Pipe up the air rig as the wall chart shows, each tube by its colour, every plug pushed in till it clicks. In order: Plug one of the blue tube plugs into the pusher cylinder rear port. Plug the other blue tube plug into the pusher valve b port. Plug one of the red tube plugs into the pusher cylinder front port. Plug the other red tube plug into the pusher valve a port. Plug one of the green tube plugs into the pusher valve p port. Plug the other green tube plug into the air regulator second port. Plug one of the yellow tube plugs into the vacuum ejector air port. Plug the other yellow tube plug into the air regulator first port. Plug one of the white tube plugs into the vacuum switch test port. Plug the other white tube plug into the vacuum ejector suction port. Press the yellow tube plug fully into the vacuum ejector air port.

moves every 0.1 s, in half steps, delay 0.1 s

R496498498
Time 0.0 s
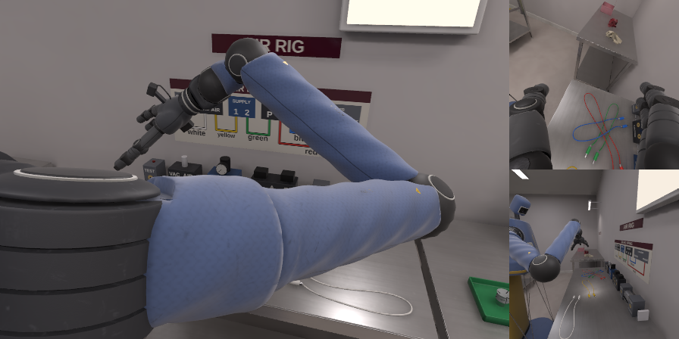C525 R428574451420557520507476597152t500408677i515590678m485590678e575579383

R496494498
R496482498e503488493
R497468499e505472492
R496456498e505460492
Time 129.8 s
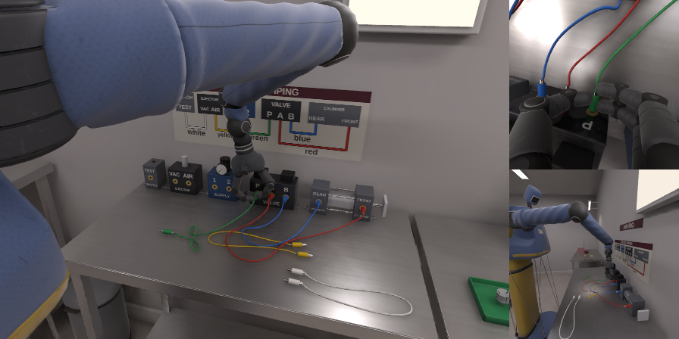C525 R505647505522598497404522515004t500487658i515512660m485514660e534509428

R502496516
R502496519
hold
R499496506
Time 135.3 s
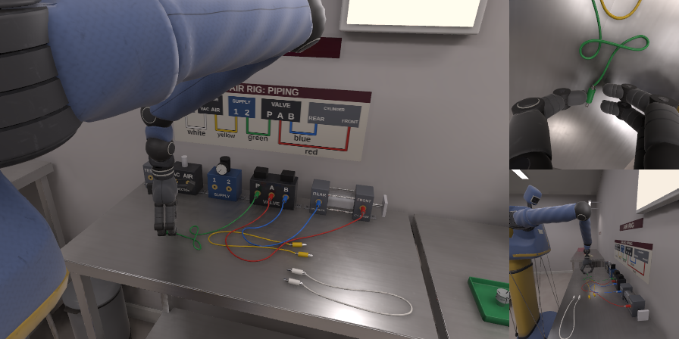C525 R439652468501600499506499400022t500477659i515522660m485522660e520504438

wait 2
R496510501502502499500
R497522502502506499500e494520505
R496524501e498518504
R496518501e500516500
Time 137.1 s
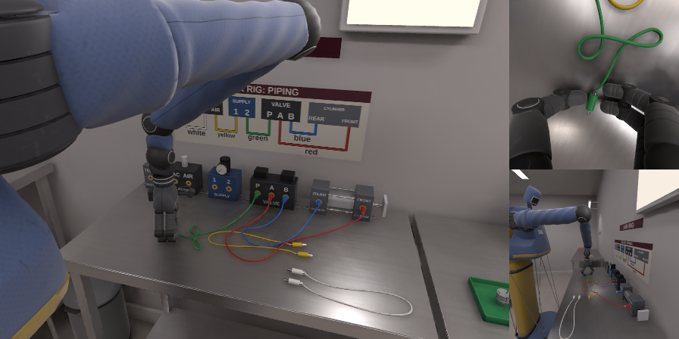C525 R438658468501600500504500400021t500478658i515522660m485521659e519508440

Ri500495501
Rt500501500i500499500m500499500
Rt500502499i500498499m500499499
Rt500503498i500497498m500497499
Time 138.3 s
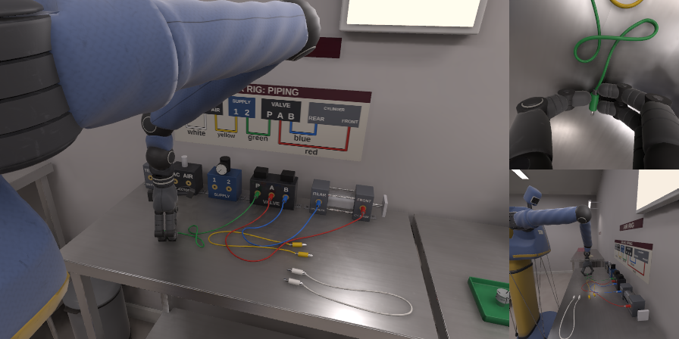C525 R438658468501600500504500400009t500484657i515515659m485515658e518508440

Rt500505498m500495499
Ri500496499
Rt500505498i500496499
R499498498
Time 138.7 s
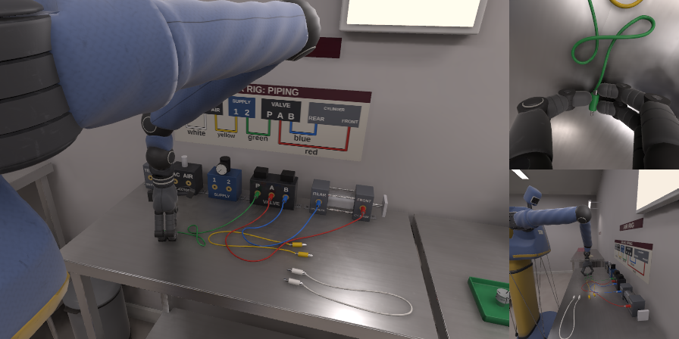C525 R438658468501600500504500400007t500485657i515514659m485515658e518508440

R499494498m500495499
R499490498t500505498i500496498
R499484498i500495498
R499480498t500506498m500494498
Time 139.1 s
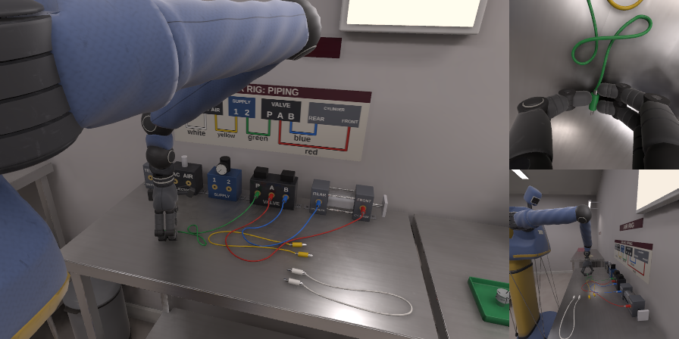C525 R438657468501600500504500400007t500485657i515514659m485515659e519508439

R497478500
R496484498
R496492498t500506497
Ri500494498
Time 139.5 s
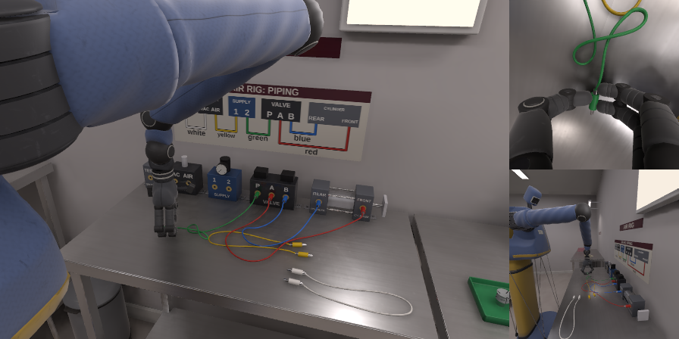C525 R438654468501600500504500400006t500485658i515514660m485514660e519505439

hold
hold
hold
hold
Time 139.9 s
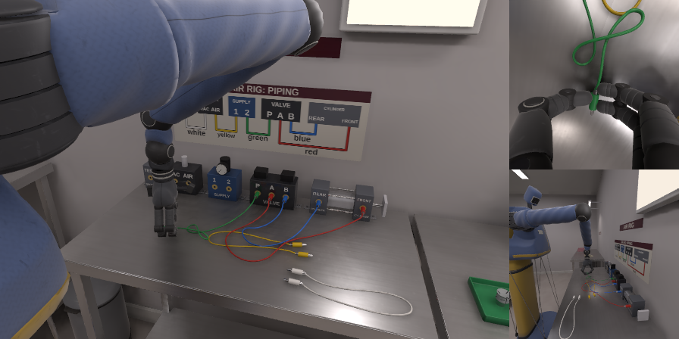C525 R438654468501600500504500400006t500485658i515513660m485514660e519505439

hold
hold
R499486498t500508496i500494497m500492497
R500472500i500493496m500492496
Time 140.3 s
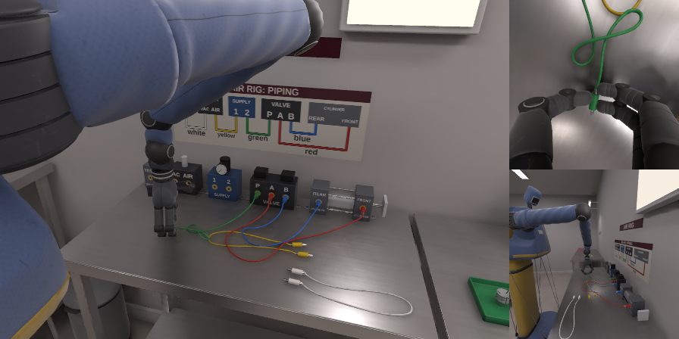C525 R438654468502600500504500400006t500485658i515513660m485514660e519505439

R501456502501504502500t500509495
R502444503503510500500m500491496
R506440505513520500500e528462477
R510440507524530502500e536466468
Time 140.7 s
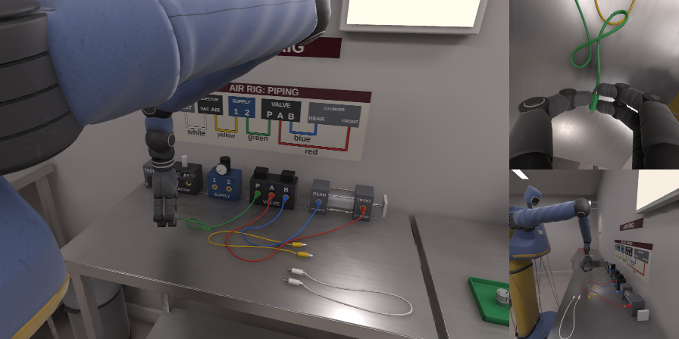C525 R439644469501600503498503400005t500486658i515513660m485514660e522500437

R516444511534536505500
R518452511539538508500
R522458513540540510500
R525464516541540512500
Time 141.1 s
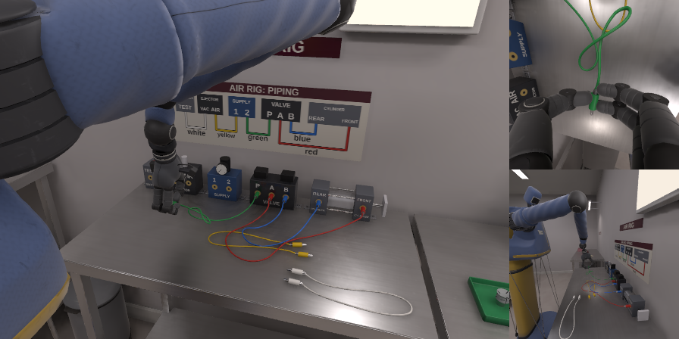C525 R443633472500596528470527408005t500486658i515513660m485514660e532494428

R527470520541540515500e551520457
R533476520538542517500e549528459
R540484523531544522500e553532453
R542490526524546525500e549536456
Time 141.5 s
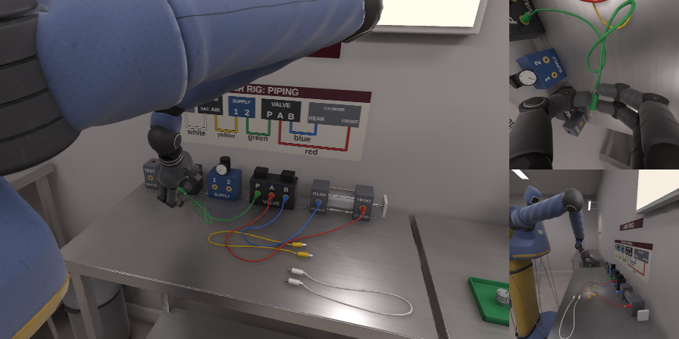C525 R451626478503585553440544433005t500486658i515513660m485514660e541497420

R543498528509548526500e536528465
R543508528495548526500e527520472
R538516531484546525500e514508485
R534520529474544525500e503504498
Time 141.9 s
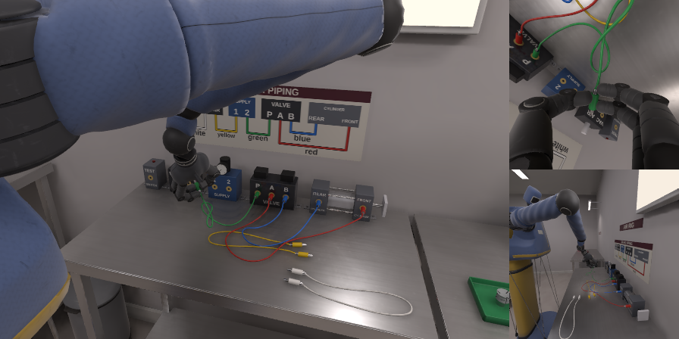C525 R461628484506584554413531462005t500486658i515513660m485514660e549502413

R530524527467542522500e495502506
R526528528463540520500
R524532529460540517500
R526534531461540514500
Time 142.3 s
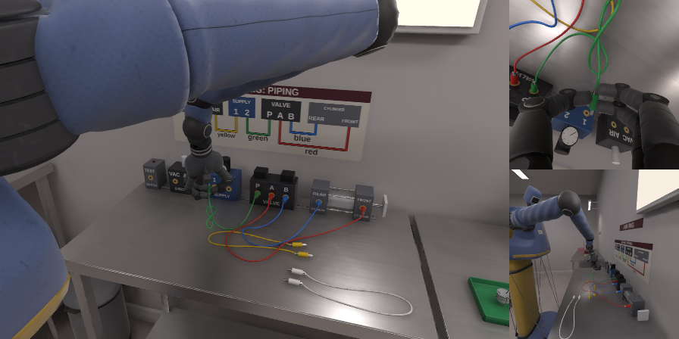C525 R468634490504596529401508487005t500486658i515513660m485514660e547503415

R522534533466536511500
R519532536470532507500
R516528538481524504500
R514524539493516500500
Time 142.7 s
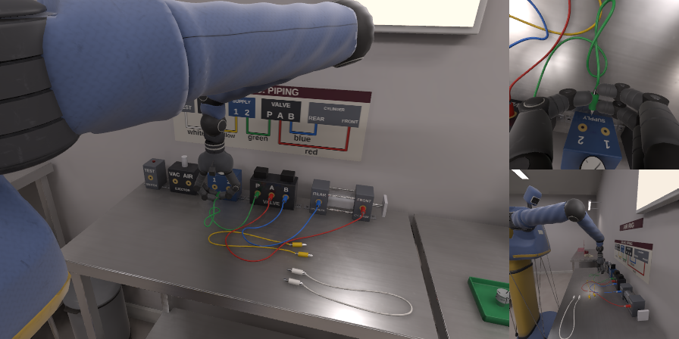C525 R473643498500600504401500513005t500486658i515513660m485514660e540509423

R512518533e482512519
R510510527
R504502519
R500500510500500500500
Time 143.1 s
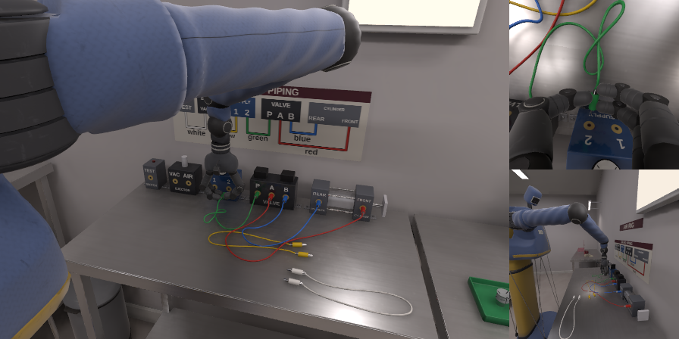C525 R476647505501600502402500517005t500486658i515513660m485514660e536511427

R499498506
hold
R497496500
hold
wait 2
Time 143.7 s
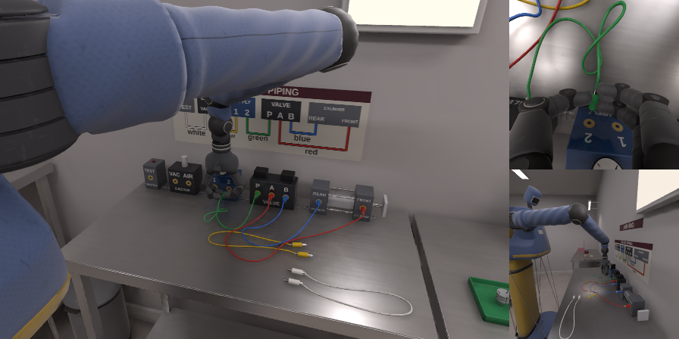C525 R477647506500600502402500517005t500486658i515513660m485514660e535512428

R502496509t500512493i500490495m500489494
R504496519
R504496519498498501500t500513493m500488494
R502498513i500490495
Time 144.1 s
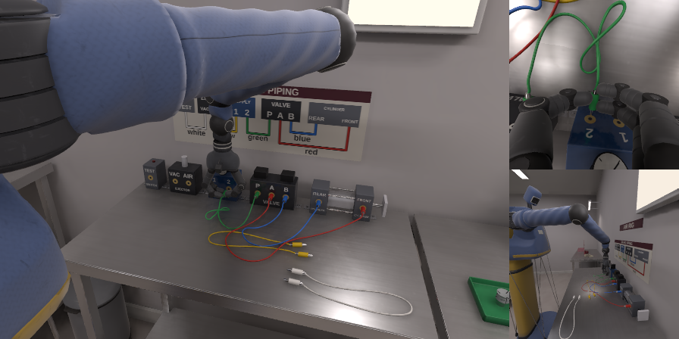C525 R478647509500600502402500517004t500486658i515513660m485514660e534512428

R502498509
R500496507
R499496508
R499496508
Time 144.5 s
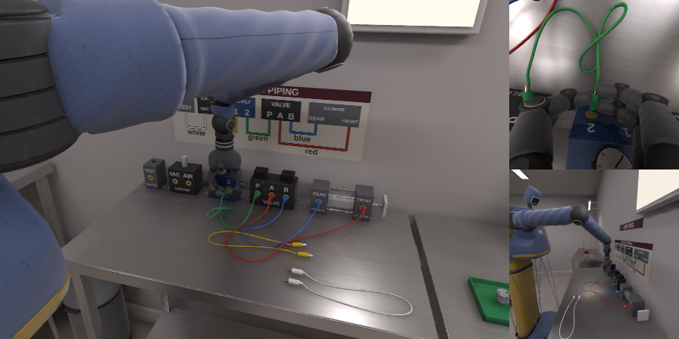C525 R478647511500600501401500517004t500487658i515513660m485514660e533512429

R500496507
R500496510
R501498512
R501498512
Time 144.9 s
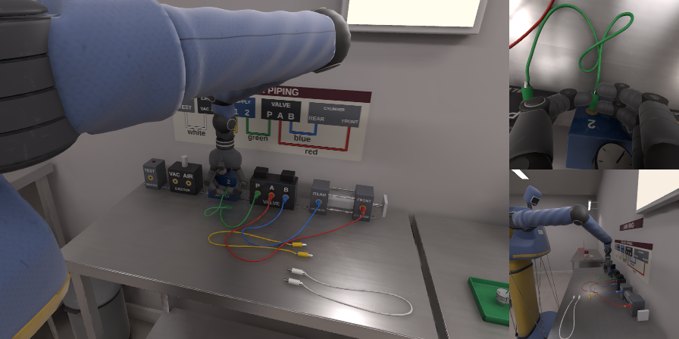C525 R479647513500600501401500517004t500486658i515512660m485513660e532513430

R501496514
R502496516
R503496518
R501498514
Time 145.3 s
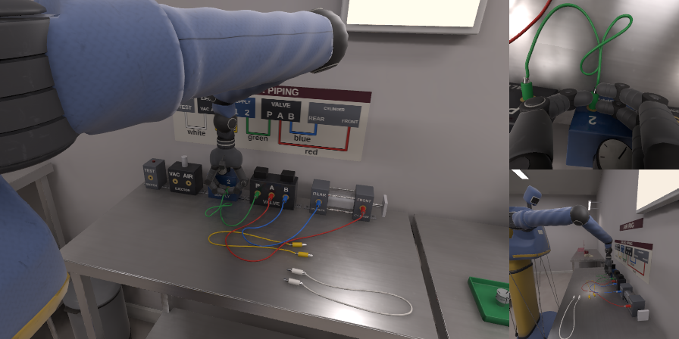C525 R479647514500600501401500516004t500486658i515512660m485513660e531513431

R499496508
R500496503
R497498500499502498500
R496496495
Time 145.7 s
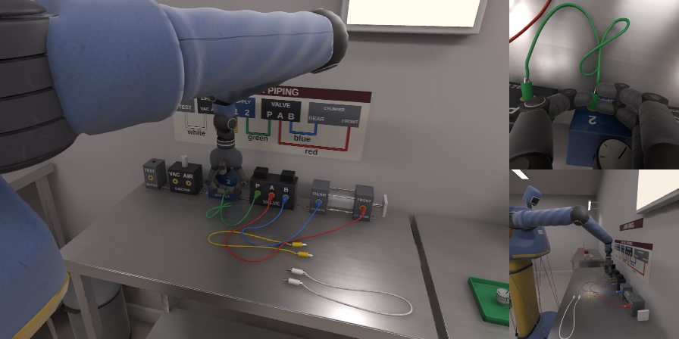C525 R479647514500600501401500516004t500486658i515512660m485513660e531513431

R496496495
hold
R496496495
R496496495500500500500t500510494i500492496m500491496
Rt500511494i500491496
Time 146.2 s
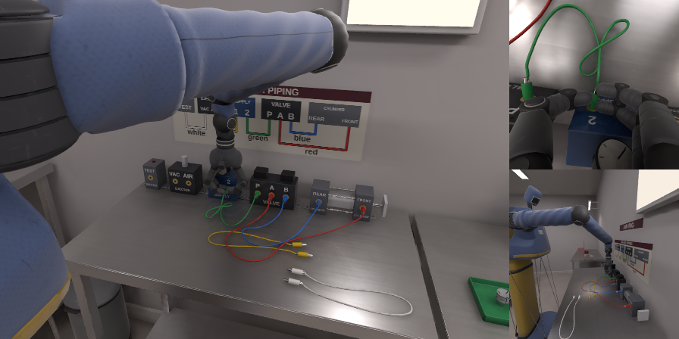C525 R479647514500600501401500517004t500486658i515512660m485513660e531513431

Rt500512493i500490495m500489495
R496498495t500513492m500489494
Rt500508495i500494496m500493496
Rt500498499i500503499m500502499
Rt500491501i500509500m500508500
Rt500490501i500509500m500509500
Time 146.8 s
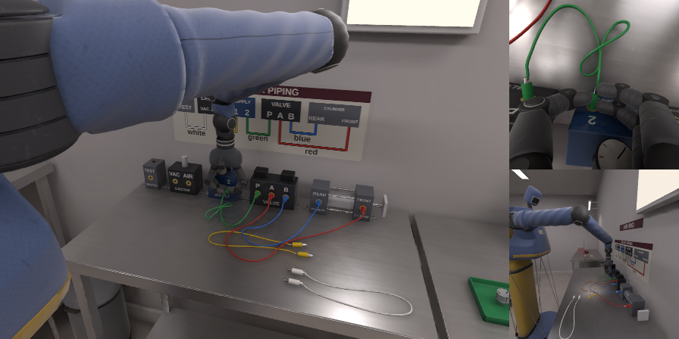C525 R479647514500600501401500517007t500485658i515514660m485514660e531513431

Rt500491501i500509500m500509500
Rt500497499i500503500m500504500
Rt500500499m500501500
R499496498m500499500
R496486495
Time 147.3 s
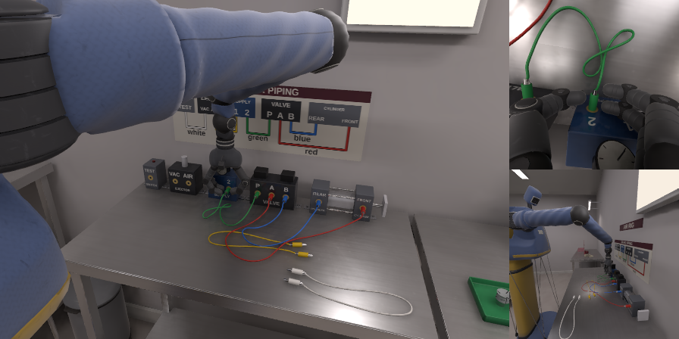C525 R479647514500600501401500517024t500476658i515522660m485523660e531513431

R494472489e503482498
R493454478
R492440466502500499500
R486438448513502498500
